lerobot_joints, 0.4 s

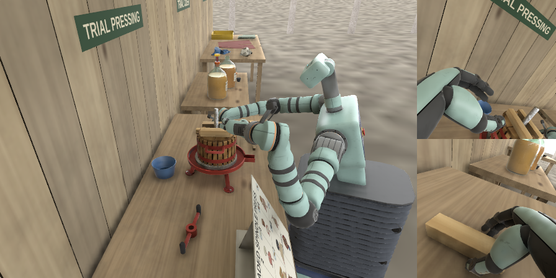R joints 91 33 -66 52 57 -90 155, 795 -193 24, 48 15 -87, 31 -95 0, 46, tips 13 9 105, 20 70 106, 5 66 106. L joints 22 75 69 100 143 -109 101, 416 453 431, 33 -89 -31, -94 -35 0, 34, tips 13 -15 105, 20 -62 105, 6 -63 105. Torso joints 99. Base. Camera 160 1216 816, 36 -80 -48, -91 -41 -2
{"right_j1.pos": 90.6, "right_j2.pos": 32.6, "right_j3.pos": -65.6, "right_j4.pos": 52.0, "right_j5.pos": 57.2, "right_j6.pos": -89.9, "right_j7.pos": 155.2, "right_grip.pos": 57, "right_thumb_x.pos": 12.6, "right_thumb_y.pos": 9.4, "right_thumb_z.pos": 104.7, "right_index_x.pos": 19.7, "right_index_y.pos": 70.5, "right_index_z.pos": 105.8, "right_middle_x.pos": 5.0, "right_middle_y.pos": 65.9, "right_middle_z.pos": 105.6, "left_j1.pos": 22.3, "left_j2.pos": 74.7, "left_j3.pos": 69.2, "left_j4.pos": 99.8, "left_j5.pos": 143.3, "left_j6.pos": -108.6, "left_j7.pos": 100.7, "left_grip.pos": 43, "left_thumb_x.pos": 12.9, "left_thumb_y.pos": -15.4, "left_thumb_z.pos": 104.6, "left_index_x.pos": 20.2, "left_index_y.pos": -62.3, "left_index_z.pos": 105.5, "left_middle_x.pos": 5.8, "left_middle_y.pos": -62.6, "left_middle_z.pos": 105.3, "t1.pos": 98.9, "forward.pos": 0.0, "left.pos": 0.0, "turn_left.pos": 0.0}

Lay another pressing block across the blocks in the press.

{"right_j1.pos": 90.6, "right_j2.pos": 32.6, "right_j3.pos": -65.6, "right_j4.pos": 52.1, "right_j5.pos": 57.2, "right_j6.pos": -90.0, "right_j7.pos": 155.3, "right_grip.pos": 42, "right_thumb_x.pos": 12.6, "right_thumb_y.pos": 15.5, "right_thumb_z.pos": 104.7, "right_index_x.pos": 19.7, "right_index_y.pos": 64.9, "right_index_z.pos": 105.8, "right_middle_x.pos": 5.0, "right_middle_y.pos": 56.2, "right_middle_z.pos": 105.7, "left_j1.pos": 22.3, "left_j2.pos": 74.7, "left_j3.pos": 69.2, "left_j4.pos": 99.8, "left_j5.pos": 143.3, "left_j6.pos": -108.6, "left_j7.pos": 100.7, "left_grip.pos": 43, "left_thumb_x.pos": 13.0, "left_thumb_y.pos": -15.5, "left_thumb_z.pos": 104.6, "left_index_x.pos": 20.4, "left_index_y.pos": -62.6, "left_index_z.pos": 105.6, "left_middle_x.pos": 5.8, "left_middle_y.pos": -62.5, "left_middle_z.pos": 105.4, "t1.pos": 98.9, "forward.pos": 0.0, "left.pos": 0.0, "turn_left.pos": 0.0}
